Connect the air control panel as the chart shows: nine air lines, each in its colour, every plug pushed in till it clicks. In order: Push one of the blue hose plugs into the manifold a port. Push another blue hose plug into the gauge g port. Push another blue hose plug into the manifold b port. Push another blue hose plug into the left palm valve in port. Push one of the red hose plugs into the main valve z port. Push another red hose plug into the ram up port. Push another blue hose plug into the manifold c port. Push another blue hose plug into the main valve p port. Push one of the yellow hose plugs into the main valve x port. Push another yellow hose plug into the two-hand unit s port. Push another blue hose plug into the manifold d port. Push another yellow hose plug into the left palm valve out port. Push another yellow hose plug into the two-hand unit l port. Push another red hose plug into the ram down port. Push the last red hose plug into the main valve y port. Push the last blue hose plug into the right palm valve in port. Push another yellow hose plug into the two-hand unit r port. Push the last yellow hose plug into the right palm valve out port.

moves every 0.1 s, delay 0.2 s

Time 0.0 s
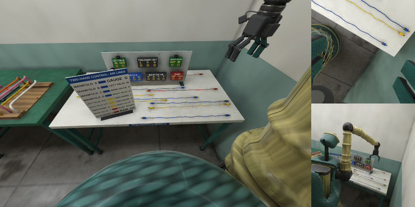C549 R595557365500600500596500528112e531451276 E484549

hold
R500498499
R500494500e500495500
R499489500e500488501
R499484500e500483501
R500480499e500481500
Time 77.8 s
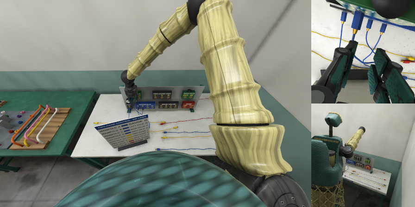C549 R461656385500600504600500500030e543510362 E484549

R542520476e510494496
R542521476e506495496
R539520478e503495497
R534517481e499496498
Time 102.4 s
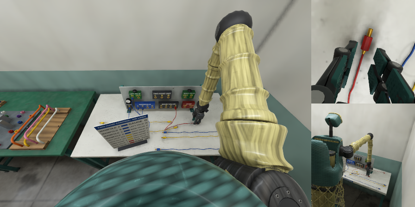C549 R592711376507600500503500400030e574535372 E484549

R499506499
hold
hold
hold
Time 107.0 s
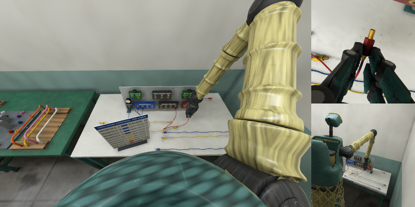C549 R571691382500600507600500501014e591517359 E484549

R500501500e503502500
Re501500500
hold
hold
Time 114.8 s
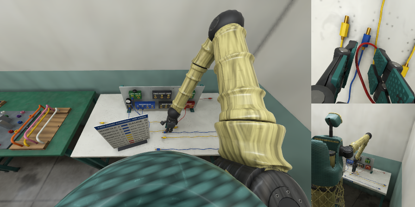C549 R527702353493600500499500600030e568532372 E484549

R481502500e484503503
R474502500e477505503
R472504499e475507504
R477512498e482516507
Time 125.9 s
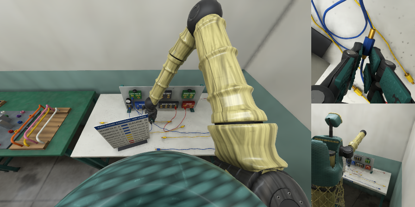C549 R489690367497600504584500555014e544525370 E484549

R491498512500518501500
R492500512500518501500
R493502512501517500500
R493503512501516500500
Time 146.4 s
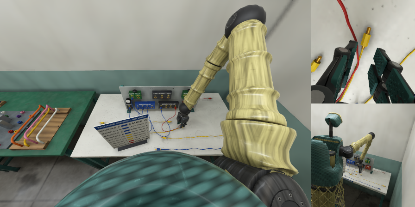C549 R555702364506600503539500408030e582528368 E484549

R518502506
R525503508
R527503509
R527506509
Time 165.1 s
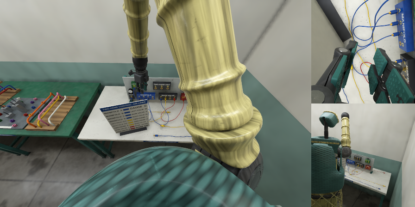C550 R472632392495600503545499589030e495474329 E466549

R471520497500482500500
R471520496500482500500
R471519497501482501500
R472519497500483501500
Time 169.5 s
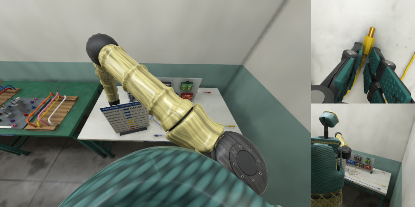C550 R413711386493600500492500600014e452543352 E466549

R495455522
R493459529
R491471537e506493503
R490481542
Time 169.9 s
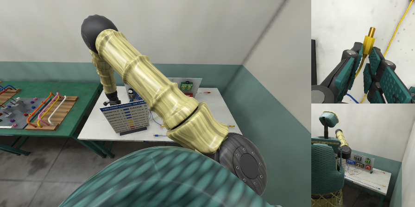C550 R411692396493600500492500600014e456531351 E466549

R490479540
R493469536
R502458525
R513454513
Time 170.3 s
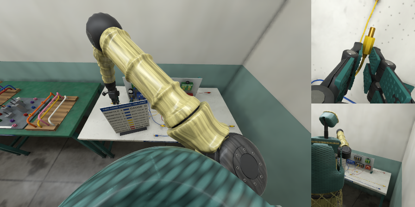C550 R407681413493600499492500600014e459531353 E466549

R522454504
R528457499e521460491
R533462495e522461490
R537467493e524464492
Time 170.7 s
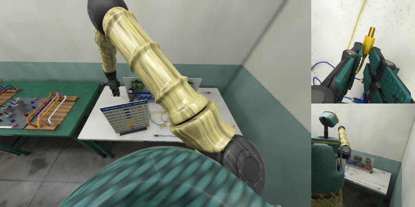C550 R416661417492600500492499600014e468515351 E466549

R537475493499505499500
R534484494499512499500
R533491494500516500500
R534495494500517500500
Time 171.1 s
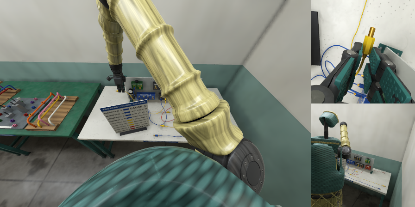C550 R431650414493600501501500600014e477501348 E466549

R536497494500518499500
R537499493499518499500
R536500493499518500500
R535500493500518500500
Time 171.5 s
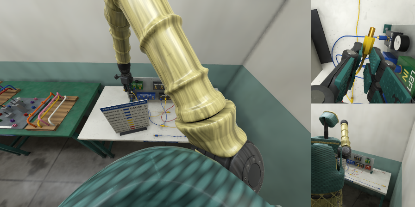C550 R447648411493600503528500596014e482494345 E466549

R536500494500518499500
R536500493500518499500
R536500493500518500500e506493496
R536499494500518500500e506493497
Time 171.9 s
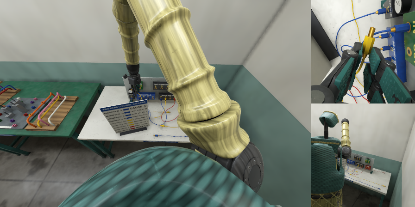C550 R463649408494600504554500584014e487490344 E466549

R536499494499518499500
R536500493499518499500
R535500493500518500500
R536500494500518500500
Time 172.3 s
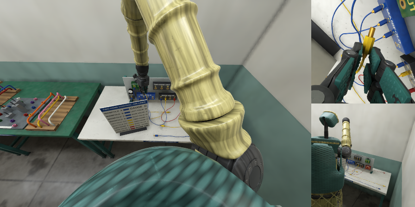C550 R479649406495600505575500566014e491487343 E466549

R536500494500518499500
R536500493500518499500
R535500493500518500500
R535501493500518500500
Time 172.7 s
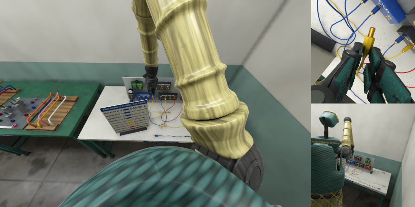C550 R496649403497600507591500542014e497484344 E466549

R534502494500517499500
R530505495500515499500
R522510499500514500500
R514515504500513500500
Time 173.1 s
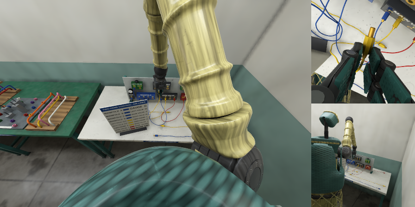C550 R510650401499600507598500518014e503483346 E466549

R508516511500511499500e490517513
R503516514500509499500e487518512
R499512513500506500500e493514511
R500508509
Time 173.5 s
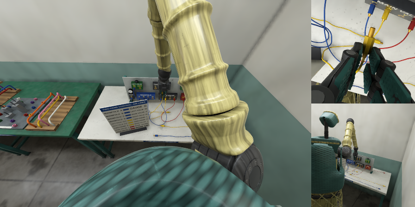C550 R515657404500600507600500500014e501490352 E466549

hold
R501501501
hold
hold
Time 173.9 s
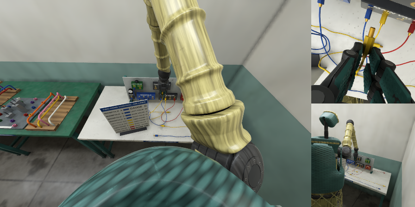C550 R515659407500600507600500498014e501492355 E466549

R497499507500501500500
R495499515500502500500
R496500519500502500500
R497500518500502500500
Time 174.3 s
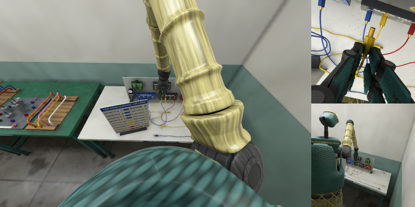C550 R514659411500600507600500496014e498494355 E466549

R498500514
R499499511
R500499509
R500499508
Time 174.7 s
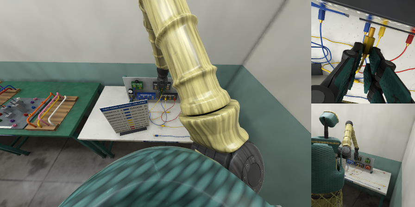C550 R513659417500600507600500495014e496497357 E466549

R500500507
R500500506
hold
hold
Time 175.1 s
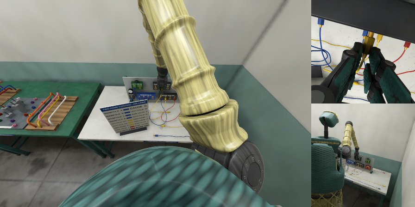C549 R513659420500600506600500494014e495498358 E466549

R500500502
hold
hold
R500500504
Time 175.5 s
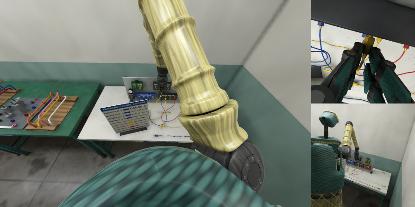C550 R513659421500600506600500495014e496499358 E466549

R500499506
R500499507
R500499509
R501500511
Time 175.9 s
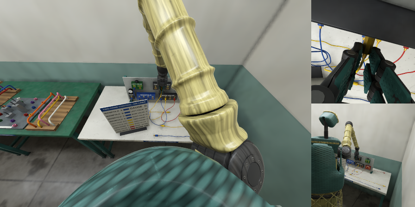C549 R513659421500600505600500494014e495499358 E466549

R501500512
hold
hold
R500500504
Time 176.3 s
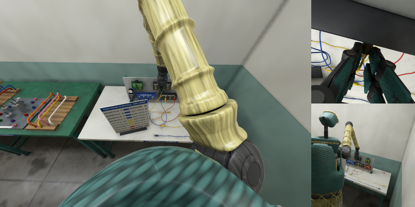C549 R513659423500600505600500495014e495500359 E466549

R500500501
R500499499
R500499498
hold
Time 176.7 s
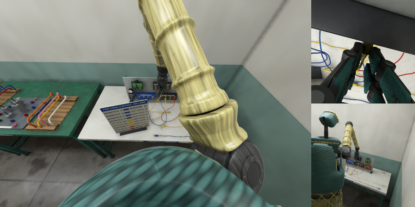C550 R513659422500600506600500495014e496499358 E466549

R500499498
hold
hold
R500499498500500500516
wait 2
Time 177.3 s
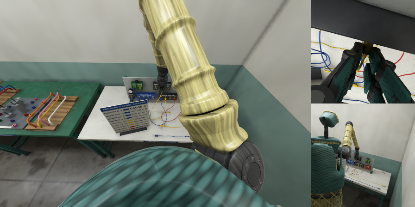C550 R513659422500600507600500495016e496499358 E466549

hold
R499495497
R499488492e494491488
R500482483500497500500e497484484
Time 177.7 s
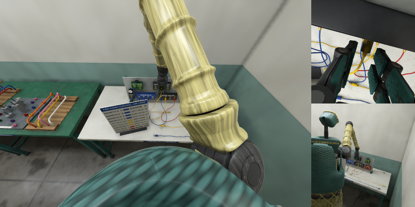C550 R513658421500600507600500495030e496498357 E466549

R499481472500493500500e507477482
R499484466500489500500e515474482
R500491463500485500500
R500495461500482500500
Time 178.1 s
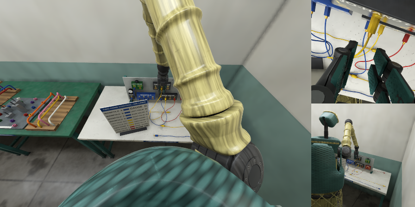C550 R513651410500600507600500505030e499488350 E466549

R500497460499482499500
R500498459499482499500
R499500459500482500500
R499504460500482500500
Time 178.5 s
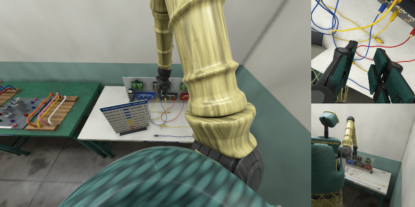C550 R513649393498600507595499532030e509480345 E466549

R500508461499482500500
R498514463499482500500
R497519466499482500500
R497525469499482500500
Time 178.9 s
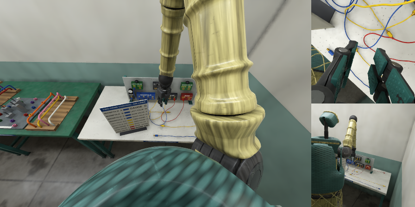C550 R513653375496600506582499557030e520478346 E466549

R497529473500482500500
R497532476500482500500
R497533477499482500500
R496533478500482500500
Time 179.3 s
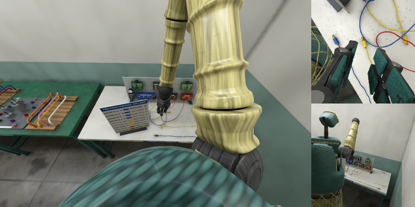C550 R511665363495600505563499578030e524488358 E466549

R496533478500482500500e498537530
R497533478500482500500e494539528
R497534478500482501500
R496533479500482501500
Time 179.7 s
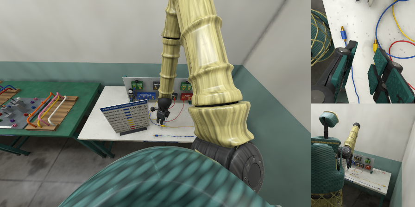C550 R510680353494600503538499592030e521504371 E466549

R497532480500483500500
R497529482500485500500
R497525487500487500500
R499520492500490500500
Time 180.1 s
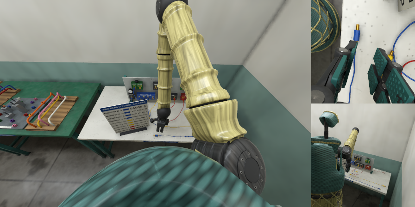C550 R509695345493600501513500599030e513522380 E466549

R500514495500494500500
R500508497
R500503499
hold
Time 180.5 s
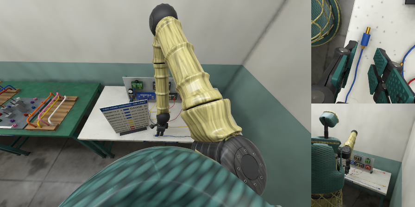C550 R508702342493600500503500600030e508531382 E466549

hold
R499507500
R499515500
R500520500500499500500
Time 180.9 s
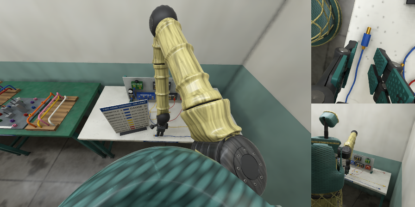C550 R508703342493600500503500600030e508532383 E466549

R500521500
R500519499e501522507
R500515499
R500510500
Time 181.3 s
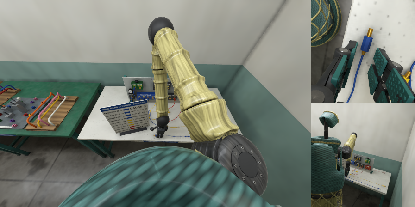C550 R508712342493600500502500600030e507542386 E466549

R500507500
hold
R500501499
R500500499500500500470
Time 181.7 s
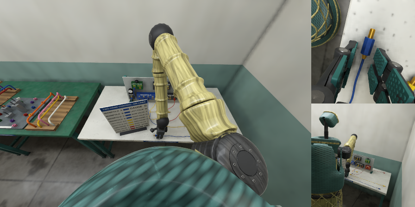C550 R508715342493600500502500600030e507546387 E466549

hold
hold
hold
hold
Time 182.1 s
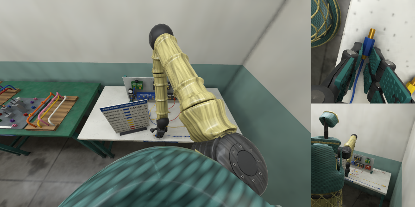C550 R508715342493600500502500600014e507546387 E466549

hold
R500489500
R500478501500501500500
R500467506500506500500
R501459512500511500500
R503457520500514500500
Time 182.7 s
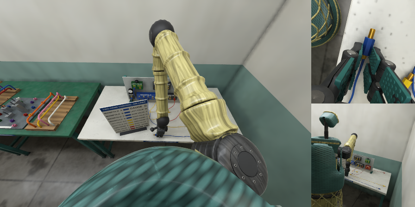C550 R508709343493600500504500600014e509536384 E466549

R505460526500516500500
R506471533500517500500
R506480538500517500500
R506478539500517499500
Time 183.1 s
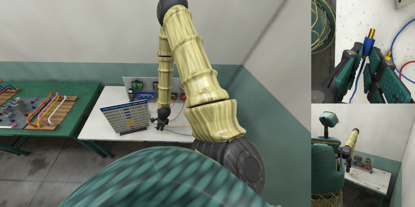C550 R510691353493600502526500596014e520515378 E466549

R504471536500517499500
R501463531500517500500
R498458527500517500500
R493457525500518500500
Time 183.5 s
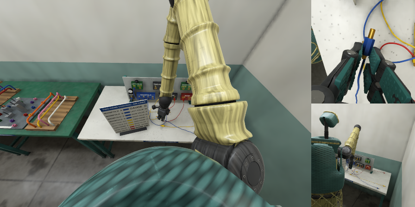C550 R512680369494600503551500586014e526500368 E466549

R489459525500518500500
R485460526500517499500
R484461525500517499500
R483468525500516500500e464484470
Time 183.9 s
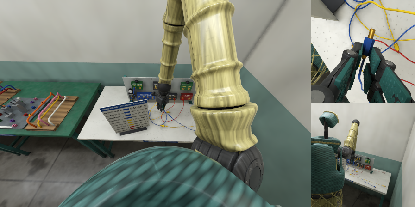C550 R509661381495600505572500569014e518484353 E466549

R483479527500515500500
R482499530500514500500
R483518531500515500500
R484531529501516500500
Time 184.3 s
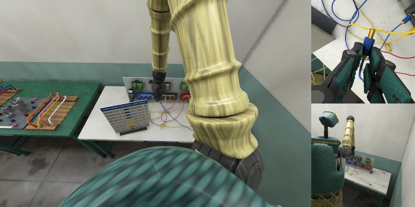C549 R501649393497600506587500549014e502482345 E466549

R485538525501517500500
R488543519501518500500
R492546514501518501500
R496547509501517501500
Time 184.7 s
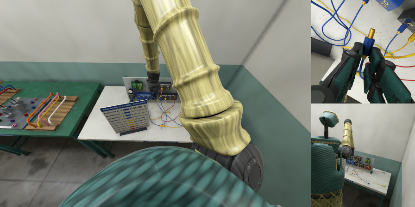C550 R494664404499600506597499526014e489498354 E466549

R500546505501515500500
R501539500501511500500
R501531497501506500500
R502522498
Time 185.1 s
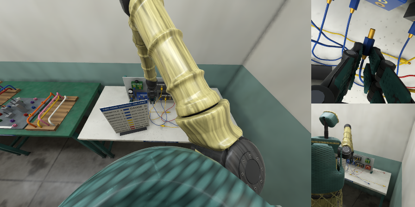C550 R492684408500600506600500501014e487515364 E466549

R502514498500501500500
R501507499
hold
R500499499
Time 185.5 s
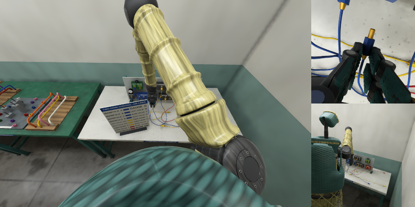C550 R493693407501600507600499498014e488520369 E466549

hold
hold
hold
hold
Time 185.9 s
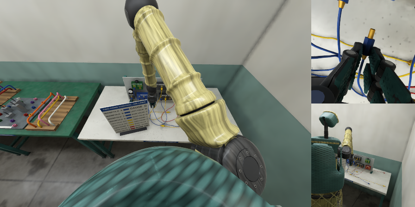C550 R493693408501600507600499498014e488520369 E466549

hold
R501500500
hold
R500500500
hold
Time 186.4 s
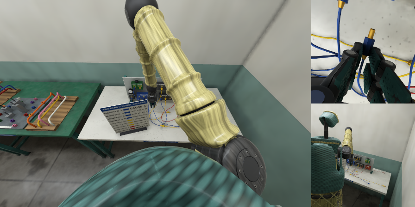C550 R493693408501600507600499498014e489520369 E466549

R499499503e497501499
R498499510e493504498
R497500515e490507498
R496500517e489508498
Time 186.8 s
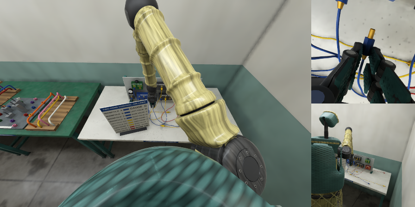C550 R493693409501600507600499497014e487521369 E466549

R497500515e492507499
R499500513500500500500e496506501
R500499511e497505501
R500499510e498504501
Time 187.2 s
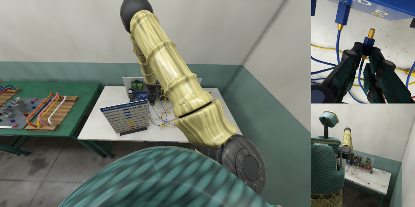C550 R492693416501600506600499498014e484524368 E466549

R500500508e499504501
R500500506e499503501
R500500505e499503501
R499500506e499503501
